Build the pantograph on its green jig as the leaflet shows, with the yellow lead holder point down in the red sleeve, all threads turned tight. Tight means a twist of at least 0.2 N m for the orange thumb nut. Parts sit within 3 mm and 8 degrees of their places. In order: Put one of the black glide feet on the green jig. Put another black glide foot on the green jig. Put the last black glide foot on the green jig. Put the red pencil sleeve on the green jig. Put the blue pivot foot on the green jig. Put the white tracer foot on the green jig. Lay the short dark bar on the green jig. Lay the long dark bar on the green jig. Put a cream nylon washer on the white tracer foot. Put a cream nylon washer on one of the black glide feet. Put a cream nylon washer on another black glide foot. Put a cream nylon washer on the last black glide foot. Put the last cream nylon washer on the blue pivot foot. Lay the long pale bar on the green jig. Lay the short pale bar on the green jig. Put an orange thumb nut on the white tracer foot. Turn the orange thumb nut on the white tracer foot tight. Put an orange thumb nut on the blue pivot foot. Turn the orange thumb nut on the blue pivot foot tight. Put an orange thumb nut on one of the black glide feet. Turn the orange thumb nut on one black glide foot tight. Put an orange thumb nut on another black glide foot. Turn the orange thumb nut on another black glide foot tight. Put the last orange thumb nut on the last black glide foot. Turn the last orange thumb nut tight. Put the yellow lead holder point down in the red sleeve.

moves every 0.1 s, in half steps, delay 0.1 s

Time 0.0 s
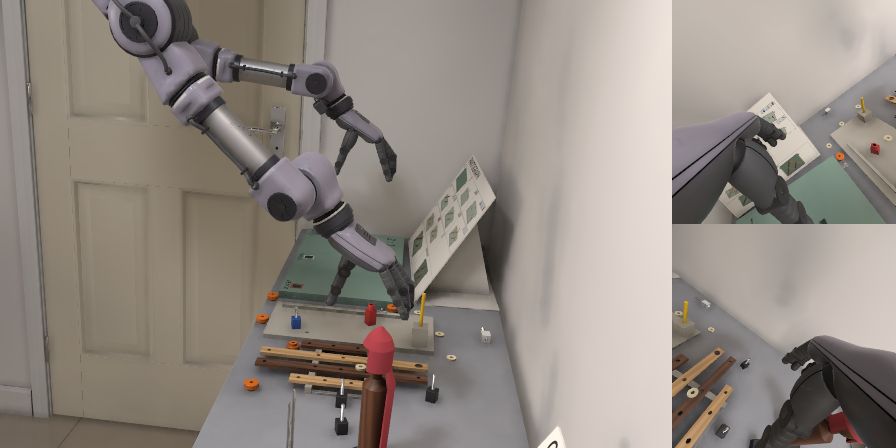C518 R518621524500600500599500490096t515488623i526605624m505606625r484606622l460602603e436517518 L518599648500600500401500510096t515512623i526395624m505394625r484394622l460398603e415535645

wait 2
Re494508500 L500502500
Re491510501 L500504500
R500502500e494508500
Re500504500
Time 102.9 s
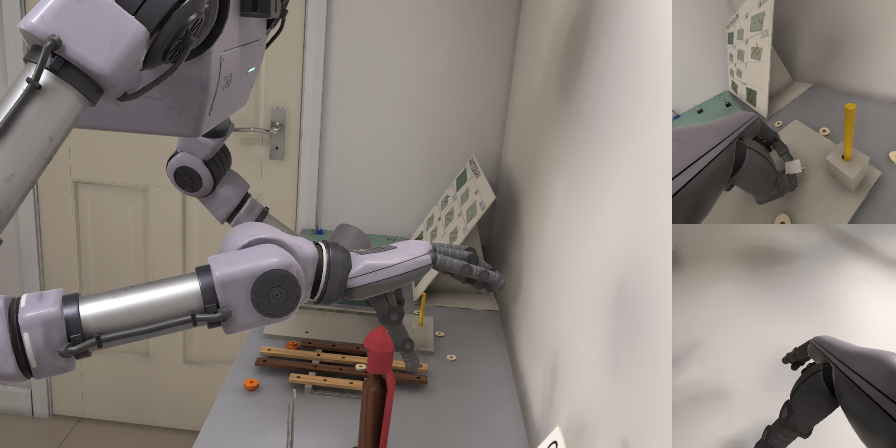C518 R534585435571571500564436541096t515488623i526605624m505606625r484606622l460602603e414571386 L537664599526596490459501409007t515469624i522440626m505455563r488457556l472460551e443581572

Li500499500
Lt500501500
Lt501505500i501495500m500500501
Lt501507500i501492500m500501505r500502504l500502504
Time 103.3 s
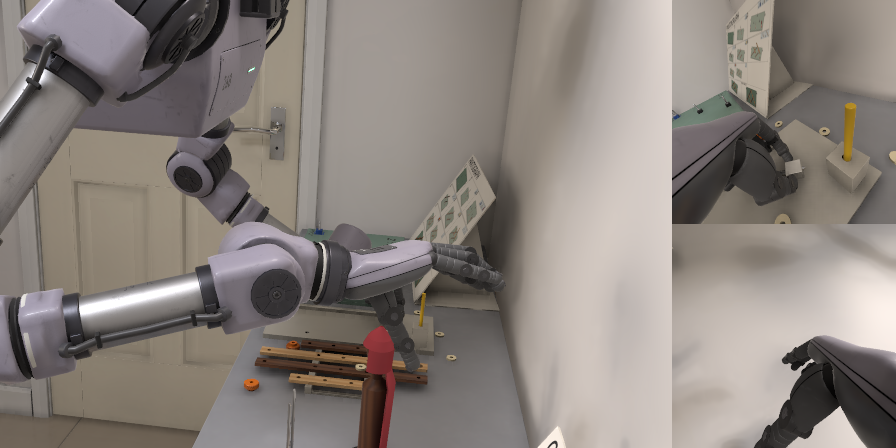C518 R534585435571571500564436541096t515488623i526605624m505606625r484606622l460602603e414571386 L537664599526596490459501409009t515470624i522439626m505455563r488457556l472460551e443581572

Lt500505500i500494500m500502507r500503506l500501504
Lm500502508r500502507l500501504
Lm500500506r500501506l500501504
Lt500499500m500500504r500500504l500501504
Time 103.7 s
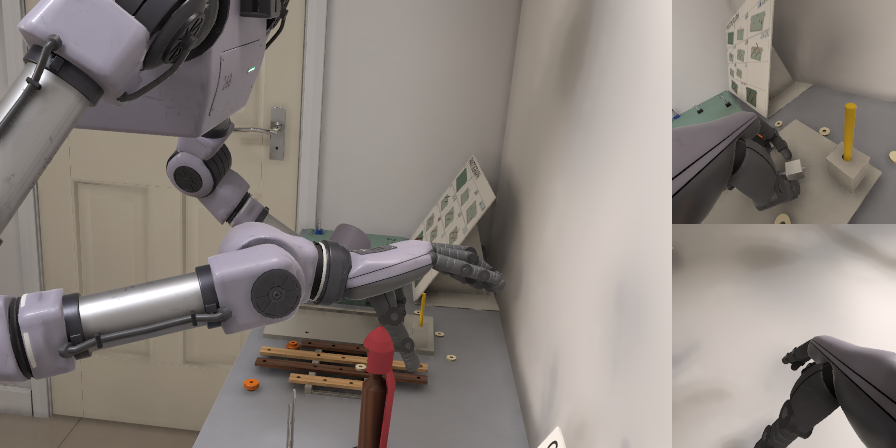C518 R534585435571571500564436541096t515488623i526605624m505606625r484606622l460602603e414571386 L537664599526596490459501409016t515476624i522432626m505457571r489460562l473461555e443581572

Ll500501503
Lr500500501l500501502
L500484500m500500501
L500458500
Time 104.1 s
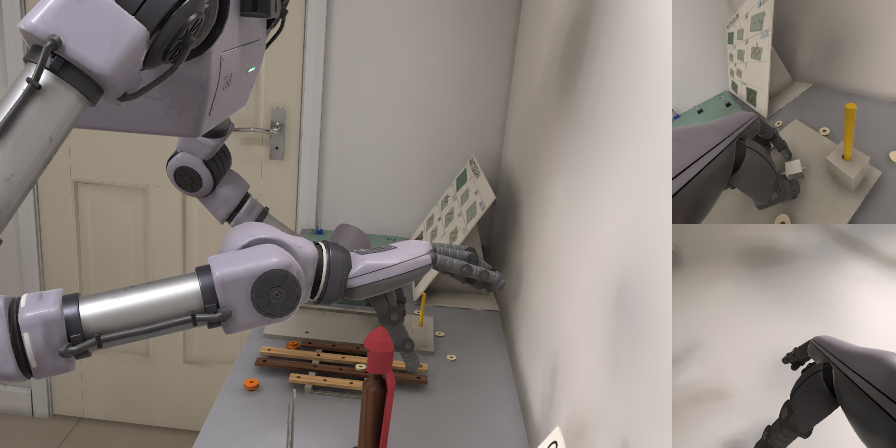C518 R534585435571571500564436541096t515488623i526605624m505606625r484606622l460602603e414571386 L537664599526596490459501409016t515475624i522432626m505457573r489460565l473462559e443581572

L500442500
L500446500
L498460499
L500480500
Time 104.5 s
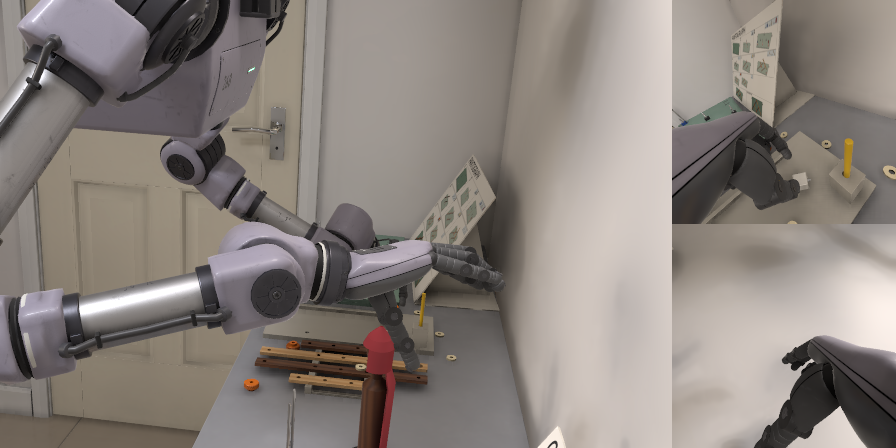C518 R534585435571571500564436541096t515488623i526605624m505606625r484606622l460602603e414571386 L537653599526596490459502409016t515475624i522432626m505457574r489460566l473463559e439577577

hold
hold
hold
hold
L502476496500502500500
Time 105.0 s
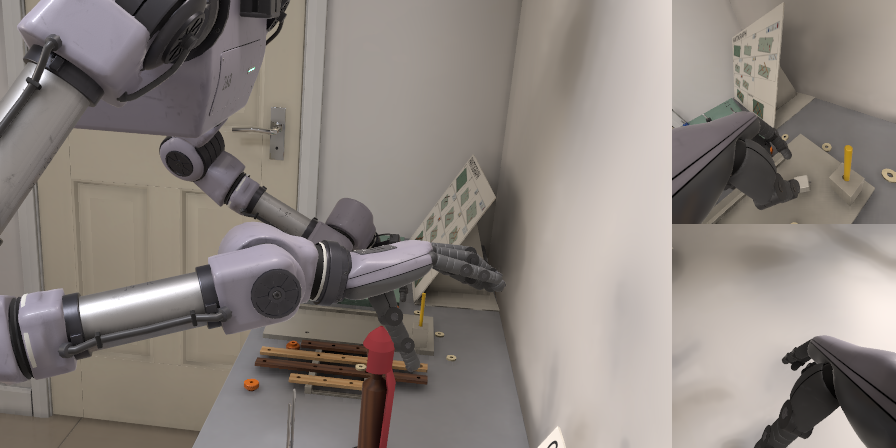C518 R534585435571571500564436541096t515488623i526605624m505606625r484606622l460602603e414571386 L537652599526596490459501409016t515475624i522432626m505457574r489460566l473463559e438575579

L506450491501508503500
L516426476506522507500
L528418457511538511500
L538428438516552515500
